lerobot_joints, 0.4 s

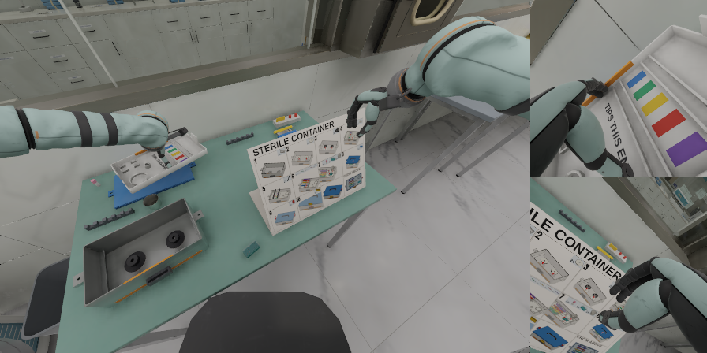R joints 84 81 -56 117 104 -85 70, 505 -232 315, 0 1 -100, 97 26 0, 23, tips 13 21 105, 18 57 106, 4 57 106. L joints 96 66 -108 91 85 -80 133, 584 352 131, -1 1 -100, -61 -80 -1, 81, tips 1 22 94, 17 -110 90, 4 -111 91. Torso joints 243. Base. Head 0 44. Camera 144 -13 581, 62 1 -78, 0 -100 -1
{"right_j1.pos": 83.8, "right_j2.pos": 80.8, "right_j3.pos": -55.7, "right_j4.pos": 117.4, "right_j5.pos": 103.8, "right_j6.pos": -84.7, "right_j7.pos": 70.0, "right_grip.pos": 29, "right_thumb_x.pos": 12.8, "right_thumb_y.pos": 21.2, "right_thumb_z.pos": 104.6, "right_index_x.pos": 17.9, "right_index_y.pos": 57.3, "right_index_z.pos": 105.5, "right_middle_x.pos": 3.8, "right_middle_y.pos": 57.3, "right_middle_z.pos": 105.5, "left_j1.pos": 96.4, "left_j2.pos": 65.8, "left_j3.pos": -107.8, "left_j4.pos": 91.3, "left_j5.pos": 85.4, "left_j6.pos": -80.5, "left_j7.pos": 133.2, "left_grip.pos": 100, "left_thumb_x.pos": 0.5, "left_thumb_y.pos": 22.0, "left_thumb_z.pos": 93.8, "left_index_x.pos": 17.3, "left_index_y.pos": -109.7, "left_index_z.pos": 90.0, "left_middle_x.pos": 3.7, "left_middle_y.pos": -110.5, "left_middle_z.pos": 90.9, "t1.pos": 242.6, "forward.pos": 0.0, "left.pos": 0.0, "turn_left.pos": 0.0, "pan.pos": 0.1, "tilt.pos": 44.0}

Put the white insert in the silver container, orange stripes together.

{"right_j1.pos": 83.3, "right_j2.pos": 81.8, "right_j3.pos": -55.3, "right_j4.pos": 118.0, "right_j5.pos": 103.9, "right_j6.pos": -84.0, "right_j7.pos": 69.5, "right_grip.pos": 29, "right_thumb_x.pos": 12.5, "right_thumb_y.pos": 21.4, "right_thumb_z.pos": 104.6, "right_index_x.pos": 17.8, "right_index_y.pos": 57.4, "right_index_z.pos": 105.5, "right_middle_x.pos": 3.8, "right_middle_y.pos": 57.2, "right_middle_z.pos": 105.5, "left_j1.pos": 96.9, "left_j2.pos": 66.1, "left_j3.pos": -107.8, "left_j4.pos": 92.4, "left_j5.pos": 85.5, "left_j6.pos": -81.4, "left_j7.pos": 133.9, "left_grip.pos": 100, "left_thumb_x.pos": 12.1, "left_thumb_y.pos": 50.5, "left_thumb_z.pos": 61.1, "left_index_x.pos": 19.6, "left_index_y.pos": -125.2, "left_index_z.pos": 74.2, "left_middle_x.pos": 3.9, "left_middle_y.pos": -132.7, "left_middle_z.pos": 71.9, "t1.pos": 242.7, "forward.pos": -25.6, "left.pos": 53.8, "turn_left.pos": 9.6, "pan.pos": 0.1, "tilt.pos": 44.0}
